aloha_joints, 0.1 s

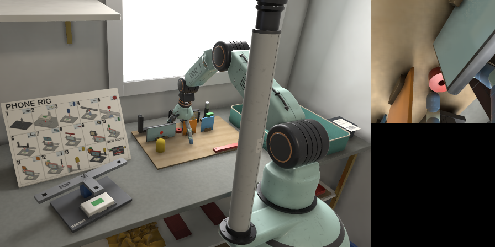R joints 2 58 70 1 38 -3, 649 -19 26, 14 1 -99, 99 0 14, 102, tips 0 -110 129, 29 17 146, -29 17 147. Torso joints 308. Base. Camera -467 620 772, 75 -45 -48, -47 -88 8
[0.033, 1.019, 1.229, 0.023, 0.660, -0.055, 0.72, 0.000, -0.110, 0.129, 0.029, 0.017, 0.146, -0.029, 0.017, 0.147, 0.308, 0.000, 0.000, 0.000]

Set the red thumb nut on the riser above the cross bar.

[0.033, 1.019, 1.231, 0.023, 0.659, -0.056, 0.73, 0.000, -0.114, 0.126, 0.027, 0.015, 0.147, -0.026, 0.015, 0.147, 0.308, 0.000, 0.000, 0.000]
